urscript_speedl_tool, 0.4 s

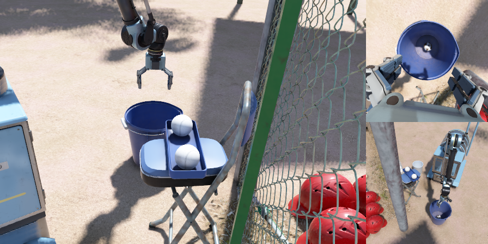R -92 616 1284, -1 100 0, 100 1 10, 120. Camera 1021, 3 53 85, 100 -6 0

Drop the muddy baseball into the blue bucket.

halt
